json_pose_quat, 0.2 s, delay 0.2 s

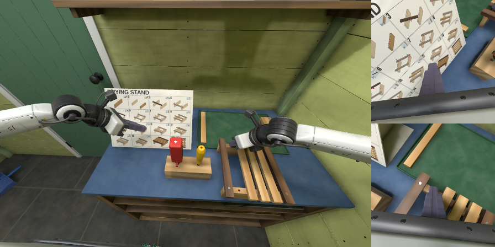R 510 -180 882, 45 19 -87, 39 -92 0, 0. L 507 233 952, 48 -41 -77, -65 -76 0, 0. Base. Head 5 45. Camera 147 9 1358, 71 6 -70, 9 -100 0
{"right": {"position": [0.510, -0.180, 0.882], "rotation": [0.051, -0.948, -0.193, -0.249], "gripper": 0.000}, "left": {"position": [0.507, 0.233, 0.952], "rotation": [0.116, 0.881, -0.329, 0.318], "gripper": 0.000}, "base": [0.000, 0.000, 0.000], "head": [0.088, 0.784]}

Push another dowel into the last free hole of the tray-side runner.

{"right": {"position": [0.510, -0.180, 0.886], "rotation": [0.047, -0.955, -0.190, -0.221]}, "left": {"position": [0.510, 0.232, 0.952], "rotation": [0.116, 0.882, -0.329, 0.316]}}
